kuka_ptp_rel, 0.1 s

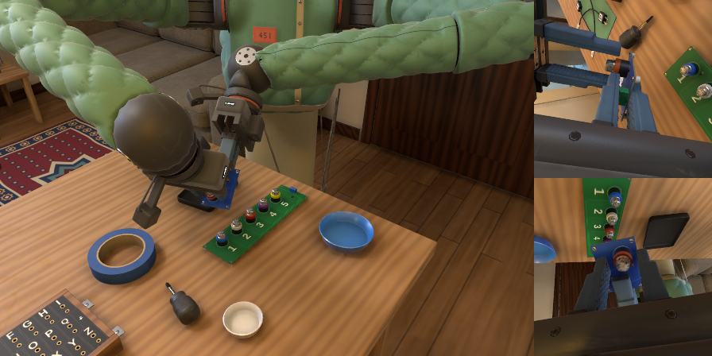R joints 109 31 -113 85 -41 95 62, 774 -114 148, -56 15 -82, -25 -97 0, 31. L joints 101 25 -100 121 -141 76 2, 740 -96 148, 79 -21 -58, -56 15 -82, 10. Torso joints 516. Camera 1310 -2 556, -81 -3 -58, -3 100 -1

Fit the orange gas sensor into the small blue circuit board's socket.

R: PTP_REL {A1 0.23, A2 0.13, A3 0.13, A4 0.68, A5 0.17, A6 -0.21, A7 0.53}
R: GRIP(59.5)
L: GRIP(0.0)
